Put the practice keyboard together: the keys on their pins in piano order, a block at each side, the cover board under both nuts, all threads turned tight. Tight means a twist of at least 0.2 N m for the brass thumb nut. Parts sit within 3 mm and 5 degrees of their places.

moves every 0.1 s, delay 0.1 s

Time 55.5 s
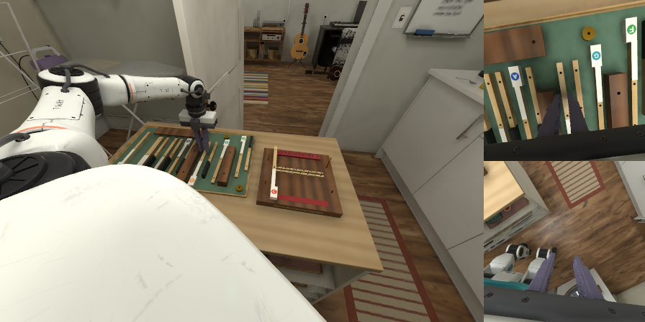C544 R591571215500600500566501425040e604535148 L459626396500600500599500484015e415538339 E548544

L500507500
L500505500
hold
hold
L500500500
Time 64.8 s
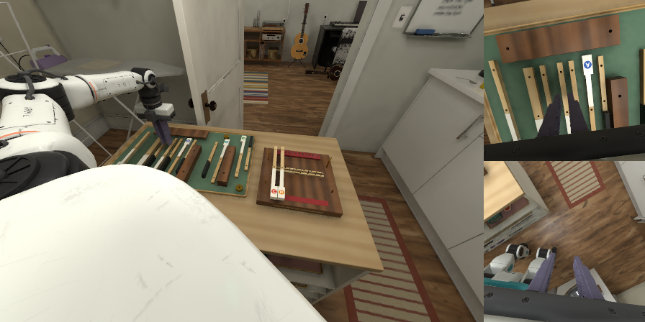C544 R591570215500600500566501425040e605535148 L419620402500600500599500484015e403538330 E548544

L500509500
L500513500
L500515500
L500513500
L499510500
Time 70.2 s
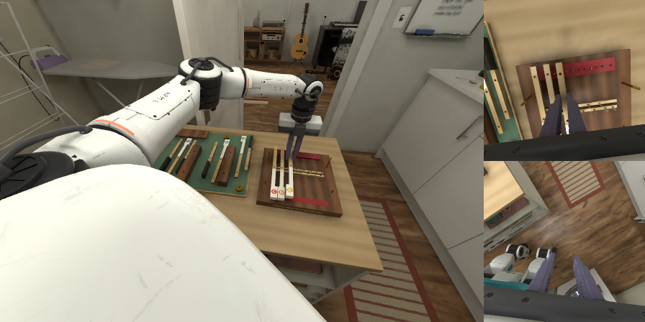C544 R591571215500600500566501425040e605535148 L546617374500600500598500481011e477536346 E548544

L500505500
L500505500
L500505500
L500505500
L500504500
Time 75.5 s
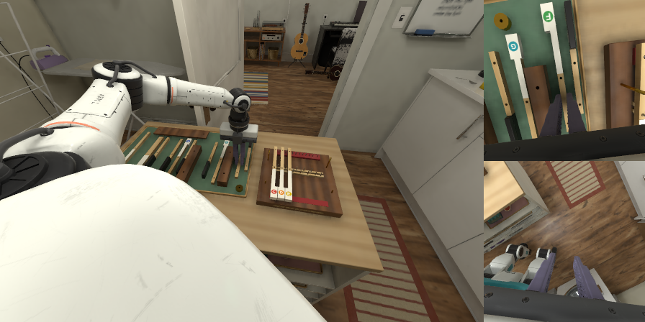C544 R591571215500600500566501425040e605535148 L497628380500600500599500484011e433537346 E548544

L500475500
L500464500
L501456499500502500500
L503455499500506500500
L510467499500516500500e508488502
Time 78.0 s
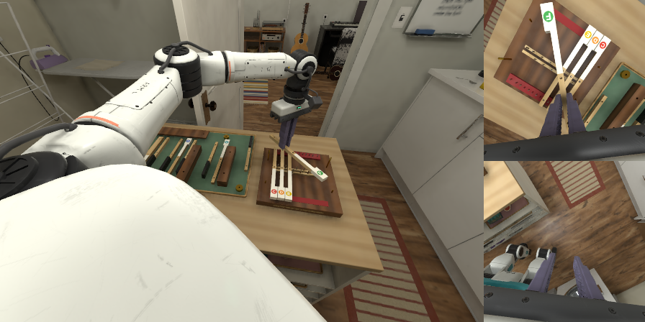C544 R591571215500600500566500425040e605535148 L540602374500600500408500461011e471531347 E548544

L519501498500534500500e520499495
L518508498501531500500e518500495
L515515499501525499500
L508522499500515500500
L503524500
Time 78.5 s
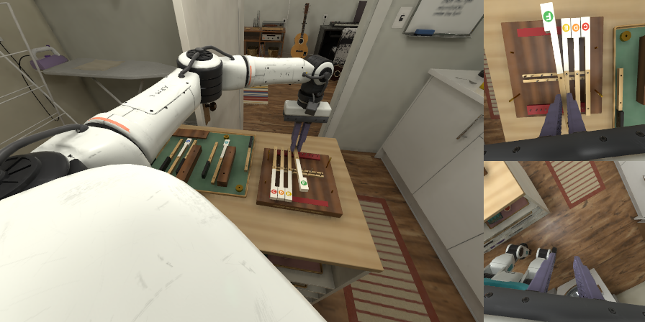C544 R591571215500600500566501425040e604535148 L548606374500600500401500514011e479533345 E548544

L500519500
L500511500500500499500
L500504500
hold
hold
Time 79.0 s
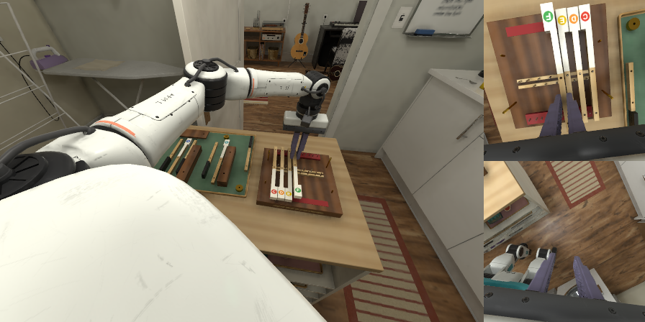C544 R591571215500600500566501425040e605535148 L549614373500600500402500519011e480537345 E548544

L500501500
L500503500500501500500
L500504500
L499504500
L499504500
L500504500
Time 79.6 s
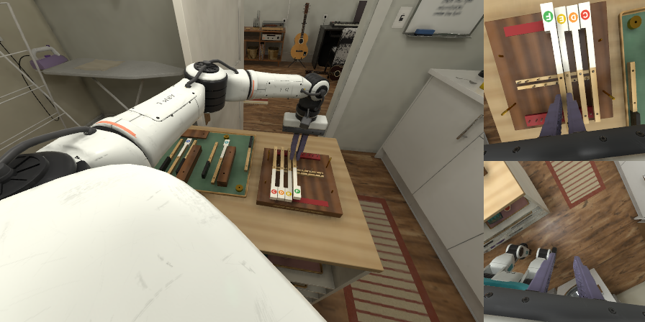C544 R591571215500600500566501425040e605535148 L549616373500600500402500519011e480537345 E548544

L500504500
L500505500
L500505500
L500504500
hold
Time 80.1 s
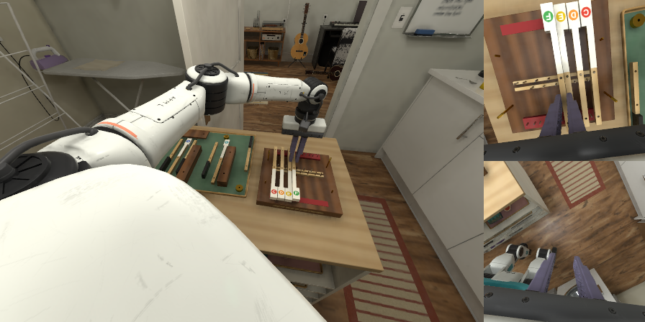C544 R591571215500600500566501425040e605535148 L549618373500600500402500519011e480539345 E548544

L500501500
hold
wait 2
L500500499500500500510
L500500499500500500505
L500500500
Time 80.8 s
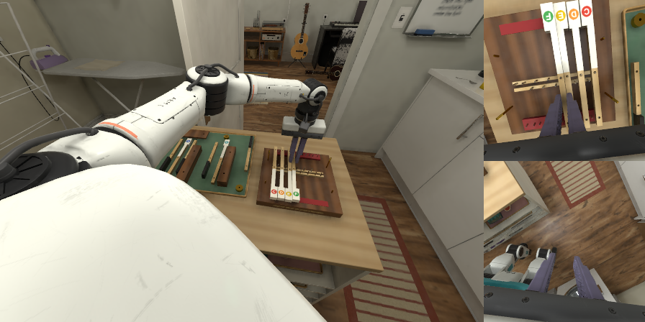C544 R591571215500600500566501425040e605535148 L549619373500600500402500519011e480539345 E548544

hold
hold
hold
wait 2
L500497500
L500492500
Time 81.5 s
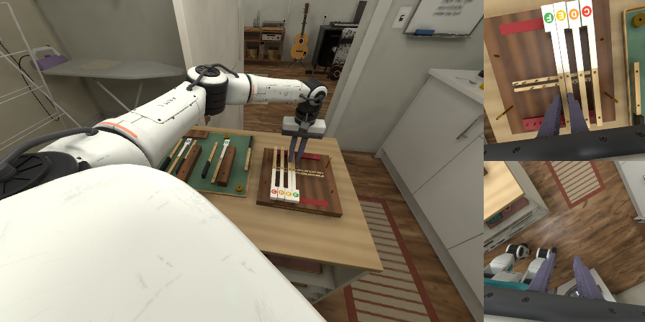C544 R591571215500600500566501425040e605535148 L549619373500600500402500519016e480539345 E548544

L499482500
L497470500
L484468501
L463478501
L447489503
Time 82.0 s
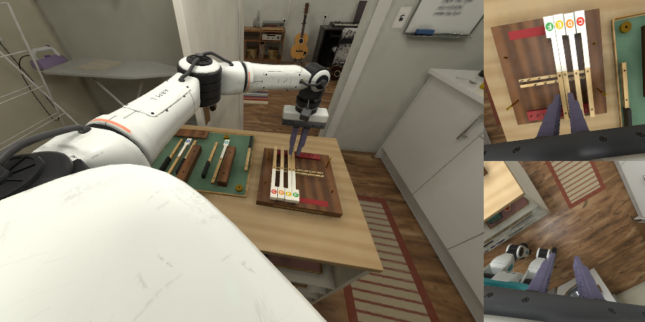C544 R591571215500600500566501425040e604535148 L546608373501600501402500519016e475534346 E548544

L439496503
L437499502
L437500502499499501500
L437501502
L437501503
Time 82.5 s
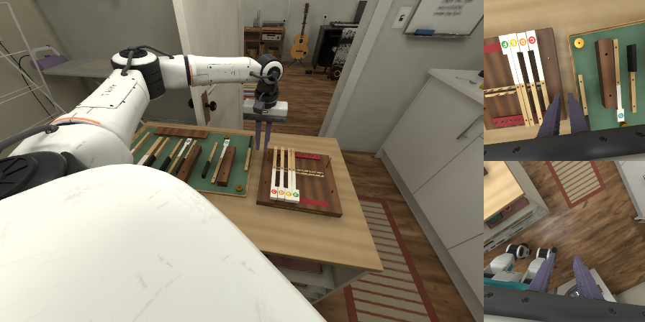C544 R591571215499600500566501425040e605535148 L514605375501600501402501519016e443532348 E548544

L437500503
L437500502
L437500502500499501500
L437500502
L438500502
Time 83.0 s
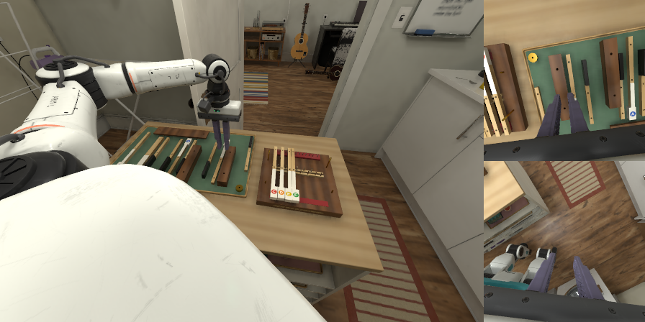C544 R591571215499600500566501425040e605535148 L475605377501600501402500518016e409536334 E548544

L438501502
L438501503499499501500e471509469
L438502503e474510471
L446510502e479507474
L457522501e486504481
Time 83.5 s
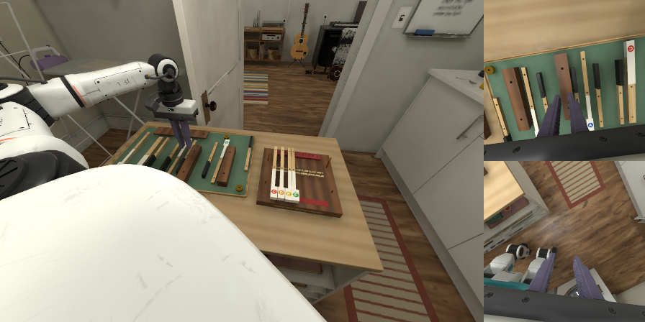C544 R591571215500600500566501425040e605535148 L444605378501600500401501517016e395540321 E548544

L472529501
L487528501
L496522500
L500514500
L501507500
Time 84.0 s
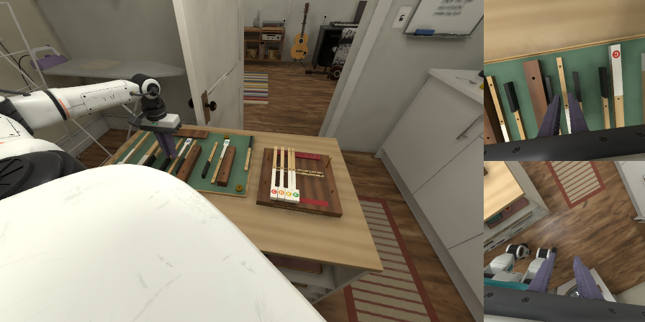C544 R591571215500600500566501425040e605535148 L431618379500600500401500517016e391540316 E548544

hold
hold
hold
L499504500
L499509500
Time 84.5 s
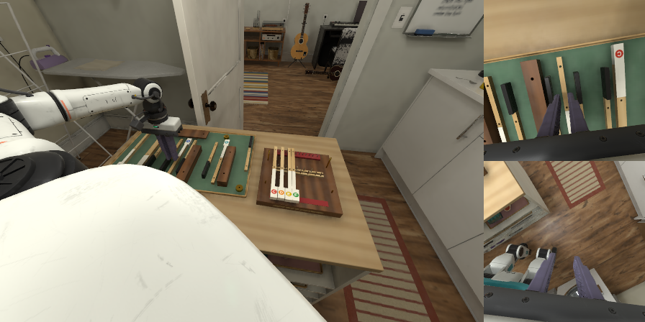C544 R591571215500600500566501425040e605535148 L431621379500600500401500517016e391540316 E548544

L500513500
L500515500
L500513500
L500509500
L500507500
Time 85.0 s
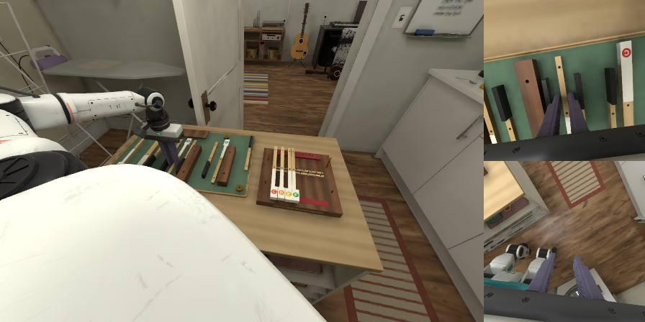C544 R591571215500600500566501425040e605535148 L431628378500600500401500517016e392540318 E548544

L500505501
L500503500
hold
hold
hold
L500500500500499500484
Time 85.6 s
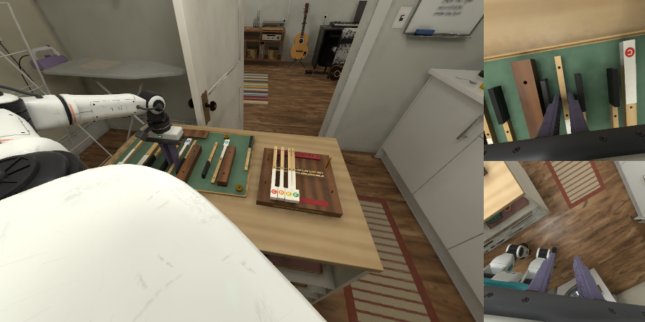C544 R591571215500600500566501425040e605535148 L431629379500600500401500517016e392540318 E548544

hold
hold
hold
hold
hold
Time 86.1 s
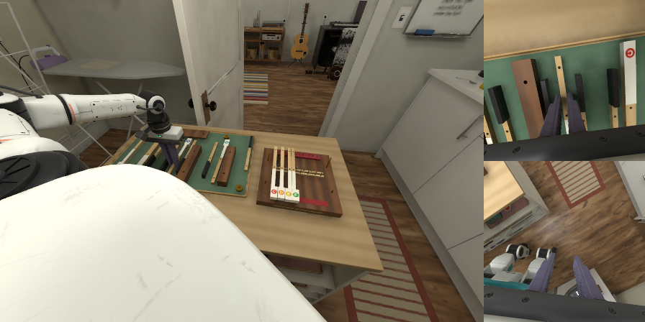C544 R591571215500600500566501425040e605535148 L431629379500600500401500516011e392540318 E548544

L500496500e499504498
L500491500
L500481500
L500469500
L501460500
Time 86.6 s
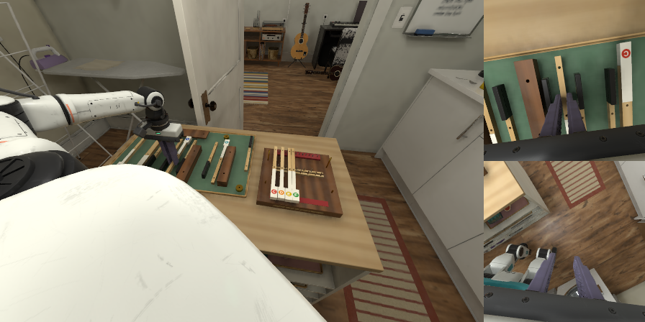C544 R591571215500600500566501425040e605535148 L431625379500600500401500516011e391541317 E548544

L504455500500498500500
L515460499500490500500e503502504
L530474497499479500500
L543487497499471500500
L549496497500467500500
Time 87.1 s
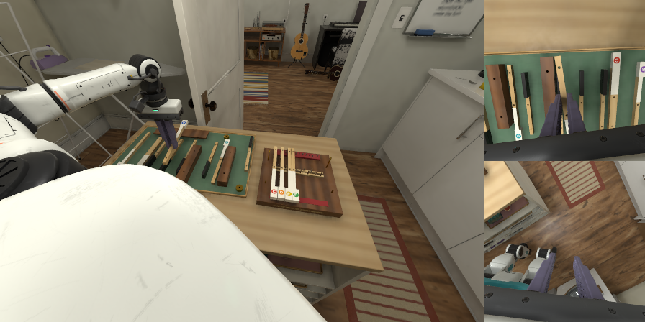C544 R591571215500600500566500425040e605535148 L440604378500600500400500493011e394540320 E548544

L551499496500466500500
L551500496500465499500
L551500497500465499500
L551500496500465499500
L551500496500465499500
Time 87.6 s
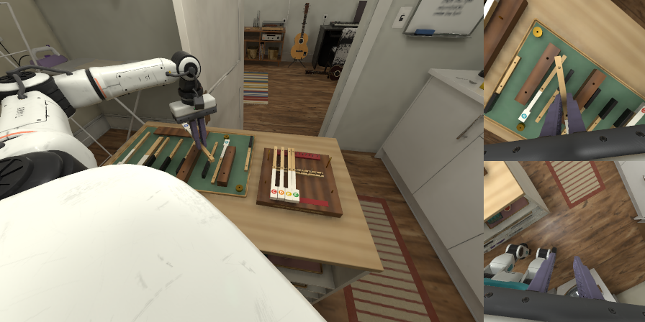C544 R591571215500600500566500425040e605535148 L465603376499600500421499439011e405537332 E548544

L551500496500465499500
L551500497500465500500e537493520
L551499497501465500500e540492519
L551499496501464499500e540493516
L551500496501464499500e540495513
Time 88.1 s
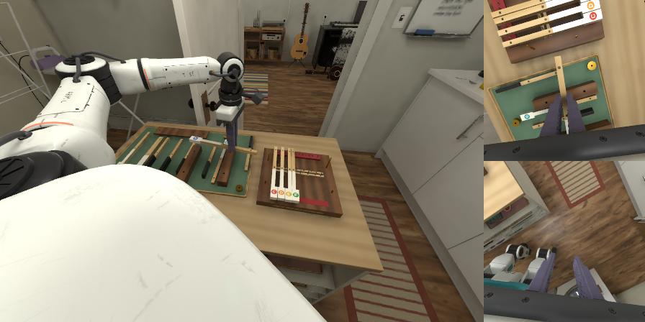C544 R591571215500600500566500425040e605535148 L497603373499600500483500401011e430533345 E548544

L551500497501465499500e543495511
L551500496500465499500
L550500496500465500500
L550500496501465500500
L551499496501465499500
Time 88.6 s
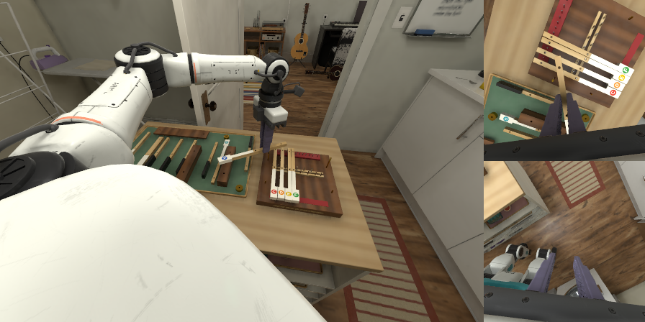C544 R591571215500600500566500425040e605535148 L525603371499600499549500413011e456531349 E548544

L551499497501465499500
L550500497500466500500
L550500496500466500500
L545504497501469499500
L537512498502475499500
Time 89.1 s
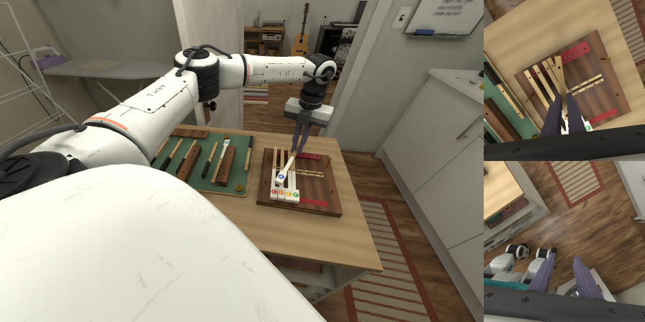C544 R591571215500600500566500425040e605535148 L550603369499600499590500456011e480532345 E548544

L524520499501483500500
L511524500501492500500
L502522501
L499515501
L499508501
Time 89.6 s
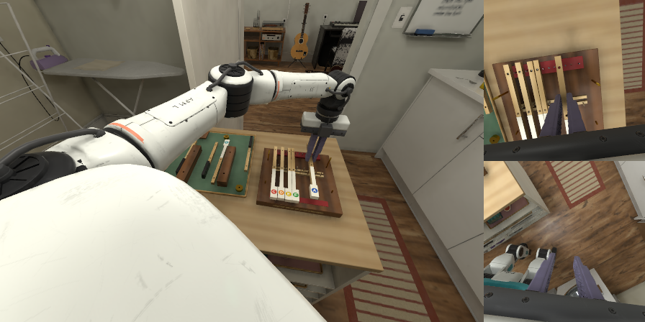C544 R591571215500600500566501425040e605535148 L562614368500600500598500481011e493538339 E548544

hold
L500500500
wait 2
L500501500
L500502500
L500504500
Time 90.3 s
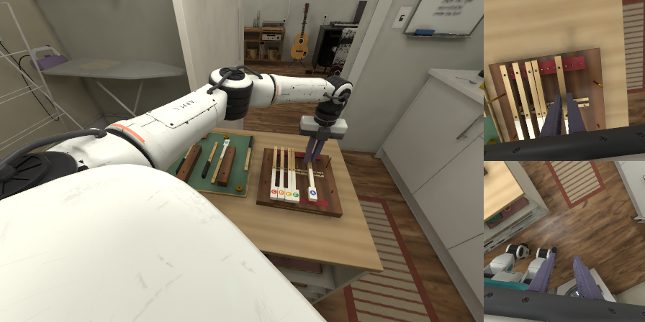C544 R591571215500600500566501425040e605535148 L562616368500600500598500481011e493538339 E548544

L500505500
L500505500
L500505500
L500505500
L501504500
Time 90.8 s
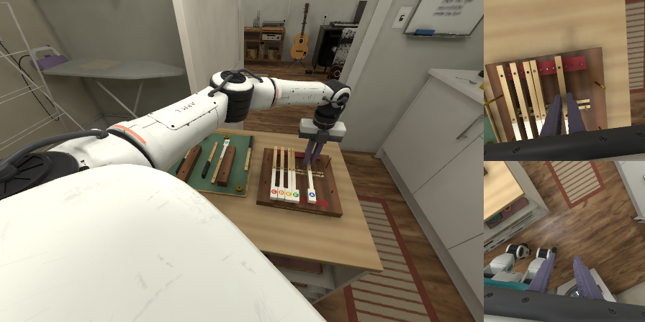C544 R591571215500600500566501425040e605535148 L562619368500600500598500481011e493540339 E548544

L501504500
L500505500
L499505500
L500504500
L500503500
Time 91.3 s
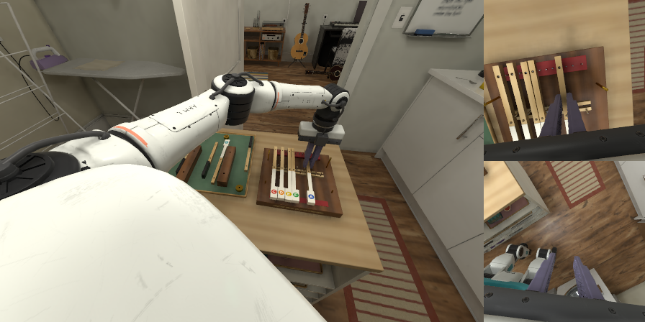C544 R591571215500600500566501425040e605535148 L562621368500600500598500481011e493541339 E548544

hold
hold
L500501500500500500510
L500501500500500500505
hold
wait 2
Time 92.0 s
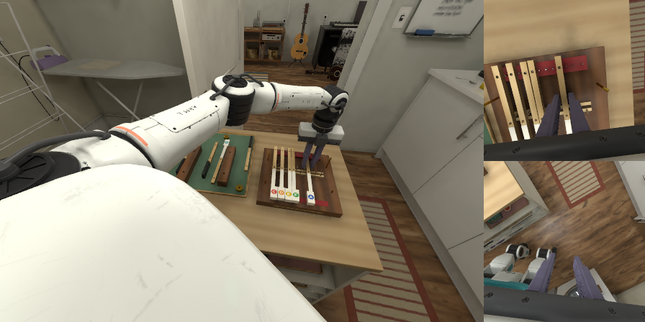C544 R591571215500600500566501425040e605535148 L562622368500600500598500481021e494542339 E548544

hold
hold
hold
L500496500
L500490500
L500480500
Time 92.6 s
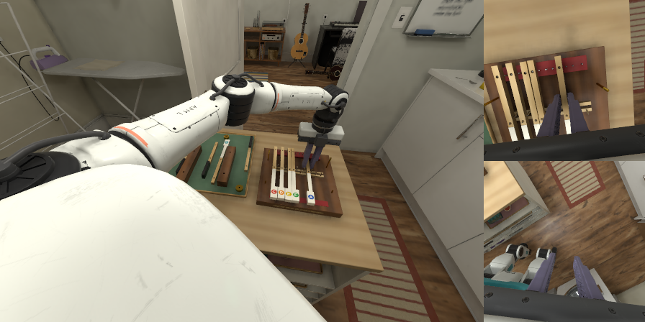C544 R591571215500600500566501425040e605535148 L562621368500600500598500481016e493541339 E548544

L499467500
L486464502
L464473505e459480518
L446484509
L438494510499499500500
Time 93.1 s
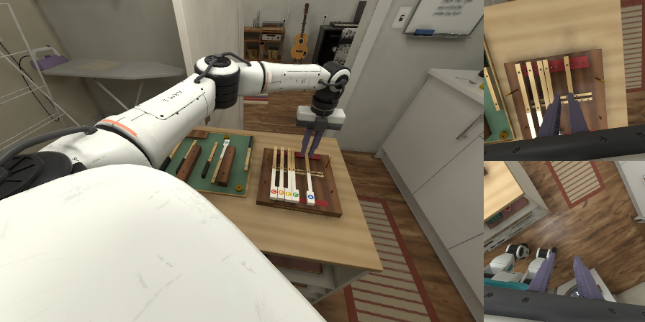C544 R591571215499600500566501425040e604535148 L554606369500600501598500481016e483532344 E548544

L435499510
L434501510
L433501510
L433501510499499501500
L434500510
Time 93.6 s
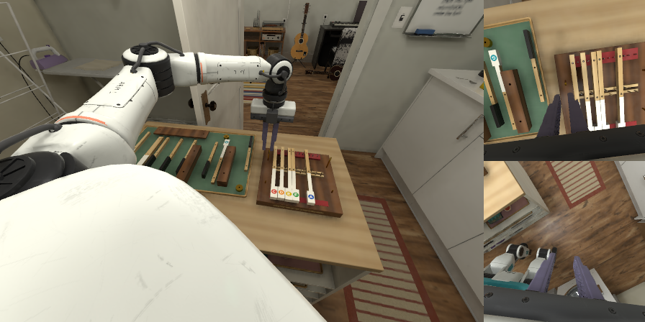C544 R591571215499600501566501425040e605535148 L519604375501600501598499482016e448531349 E548544

L435500510
L435500510
L434500510500499501500
L434501510
L435501510
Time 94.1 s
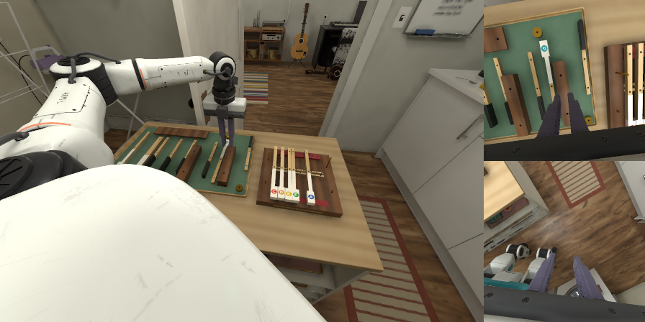C544 R591571215499600500566501425040e605535148 L479604381501600501599500484016e414535338 E548544

L435500510
L435500510
L435500510500499501500
Re501500500 L435500510e479508479
L435501510500499500500e483508481
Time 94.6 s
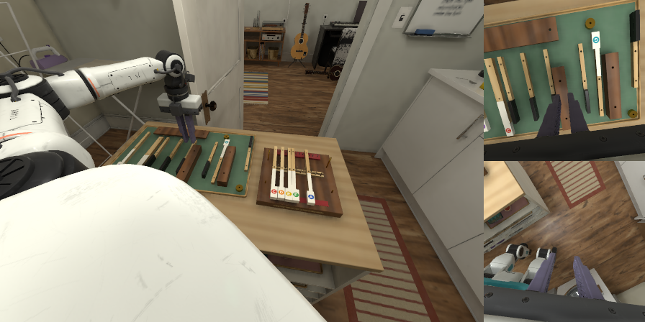C544 R591570215500600500566501425040e605535148 L443604387500600500599500484016e398539325 E548544

L435501510e487506485
L434500510e491504489
L435500510500499501500
L435500510
L435501511
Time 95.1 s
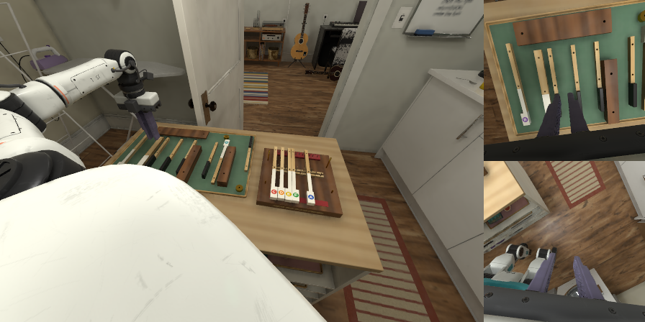C544 R591571215500600500566501425040e604535148 L410605392501600500599499486016e393541319 E548544

L441508510
L452520509
L467527507
L484529505
L495525503
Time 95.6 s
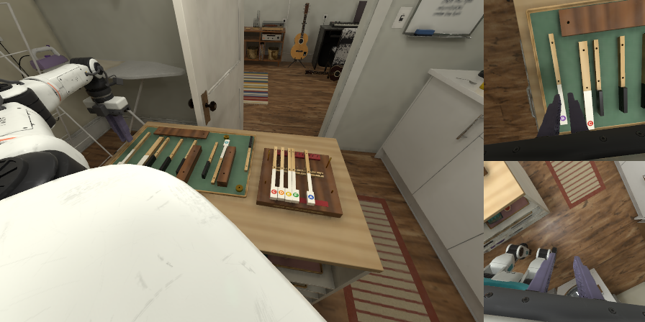C544 R591571215500600500566501425040e604535148 L381612397501600499599499486016e397539324 E548544

L499516501
L500507501
hold
L500501500500499500500
hold
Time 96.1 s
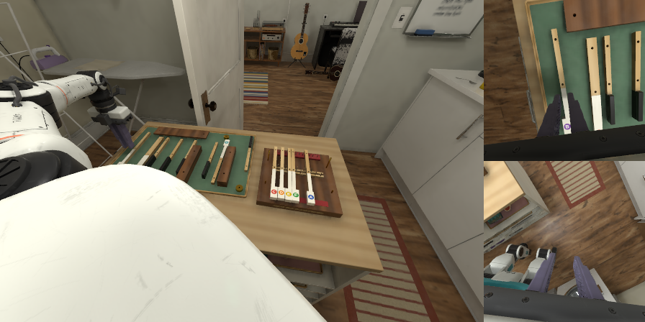C544 R591571215500600500566501425040e604535148 L380620397500600500599500486016e399540326 E548544

hold
L500504501
L500508501
L500512501
L500515500
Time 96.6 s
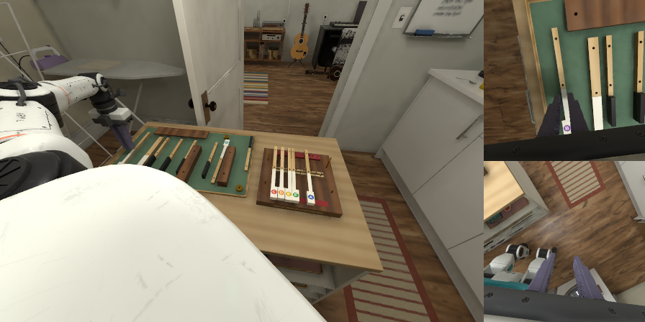C544 R591571215500600500566501425040e604535148 L380622397500600500599500487016e400540326 E548544

L500513500
L500510500
L500507500
L500505500
hold
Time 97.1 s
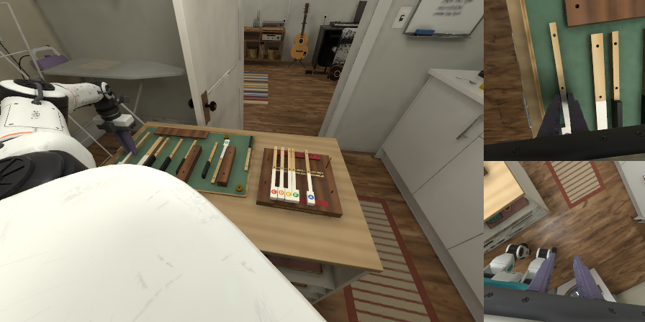C544 R591571215500600500566501425040e604535148 L380628397500600500599500487016e402540329 E548544

L500501500
hold
hold
L500500500500500500484
hold
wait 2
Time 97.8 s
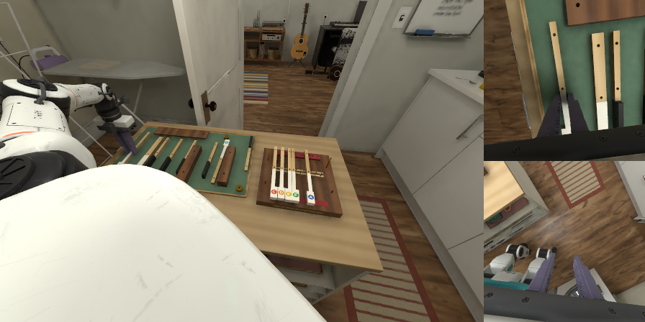C544 R591571215500600500566501425040e604535148 L380629397500600500599500487016e402540329 E548544

hold
hold
L500499500
L500493500
L500486500
L500474500
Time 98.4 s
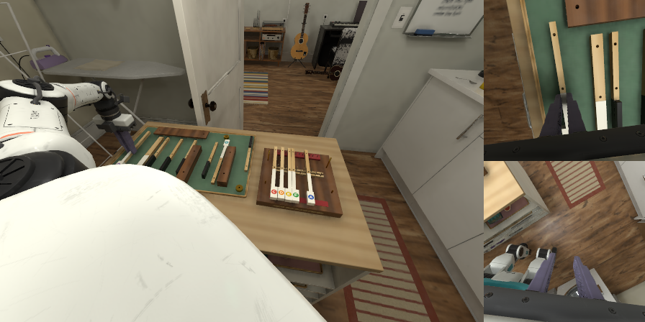C544 R591571215500600500566501425040e604535148 L380626397500600500599500487011e401540328 E548544

L502462500
L505455498
L513455496
L531468492
L549483488499501500500e489504486
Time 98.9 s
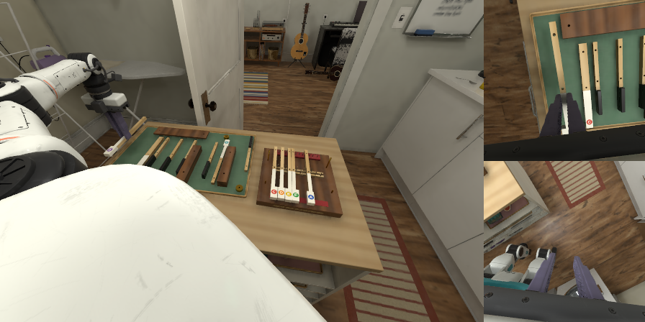C544 R591571215500600500566500425040e605535148 L385606396500600501599500487011e396538322 E548544

L560494486
L565499485
L566501483499501499500
L567500483
L567501484e508501510
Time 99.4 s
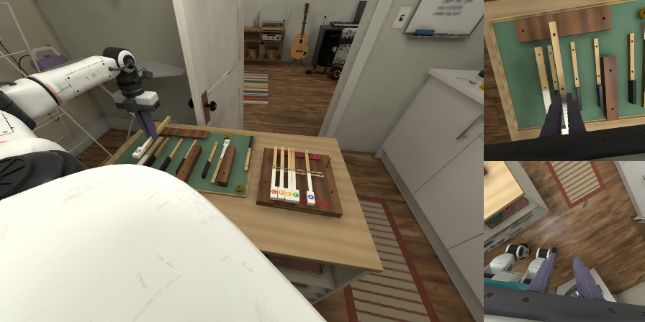C544 R591571215500600500566500425040e605535148 L421603387499600501599501485011e392539318 E548544

L567501484499501499500
L567501484
L567501483
L566501484
L565500484500501499500
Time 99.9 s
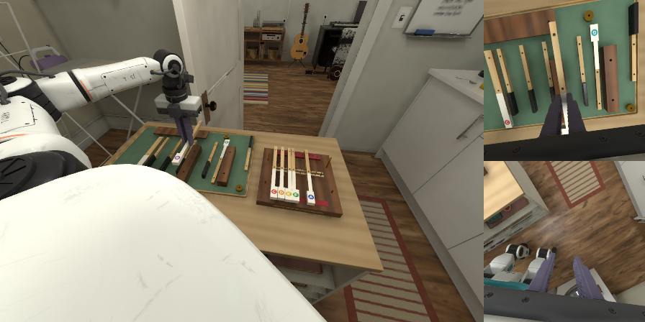C544 R591571215500600500566500425040e605535148 L454603379499600500599501485011e399538326 E548544

L565500484
L565500484
L565500485
L565500485500501499500e546493523
L564500485e549491521
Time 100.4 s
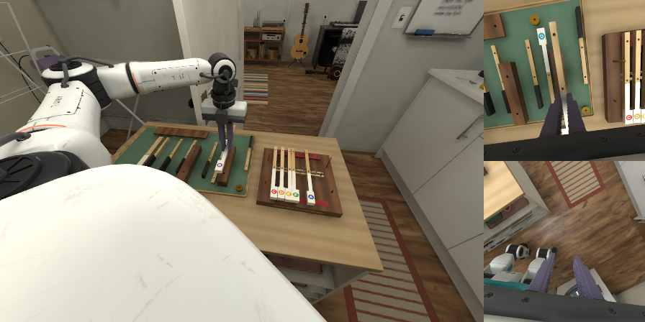C544 R591571215500600500566500425040e605535148 L490603371500600500599500484011e418535340 E548544

L564499485500501499500
L564500484
L565499485
L564500485
L564500485
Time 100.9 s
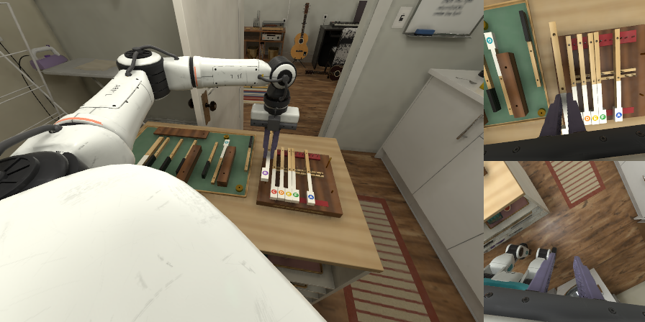C544 R591571215500600500566500425040e604535148 L526603362499600499598500483011e448533349 E548544

L565499486501501499500
L564500486
L559506486e558502484
Re500501499 L551513488501501499500e550505481
L532521493e533508486
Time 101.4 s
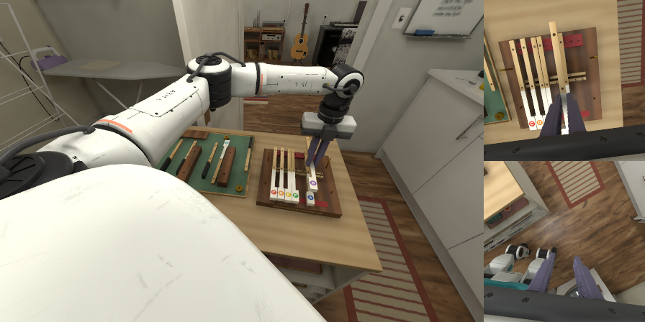C544 R591572215500600500566500425040e604536148 L560606353499600499598501482011e483534344 E548544

L513526499e513512495
L502520502
L499513501
L500506500500500500500
hold
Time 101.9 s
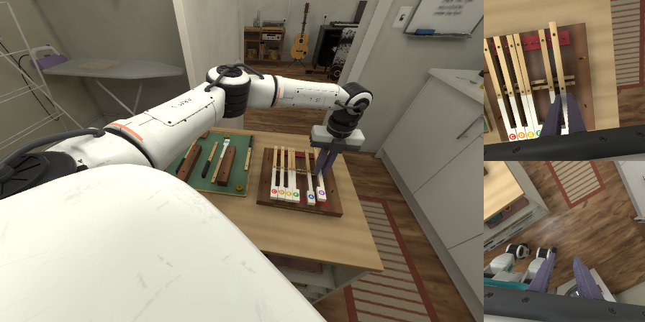C544 R591570215500600500566501425040e605535148 L566615352500600500598500481011e492537340 E548544

hold
hold
L499500501
L499502500
L499504500
L500505500
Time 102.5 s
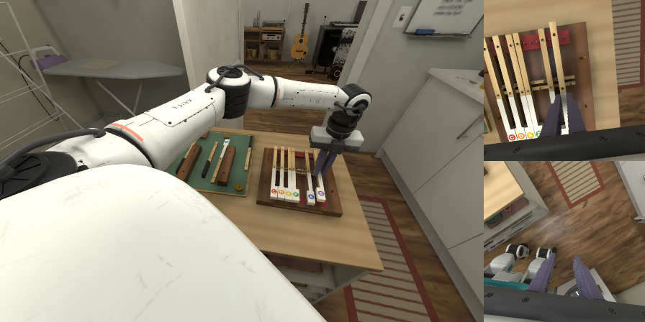C544 R591570215500600500566501425040e605535148 L565615352500600500598500481011e492538340 E548544

L500505500
L500505500
L500505500
L500505500
L500505500
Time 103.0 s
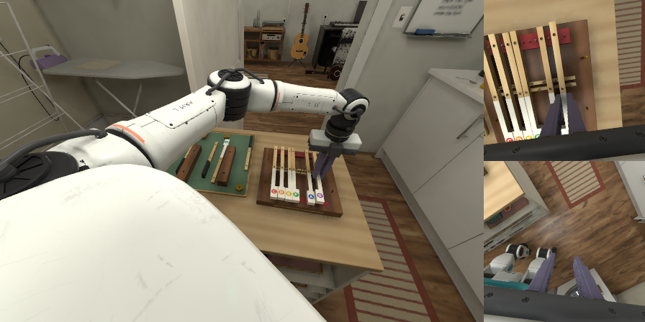C544 R591570215500600500566501425040e605535148 L565618352500600500598500481011e492539340 E548544

L500505500
L500504500
L500504500
L500503500
hold
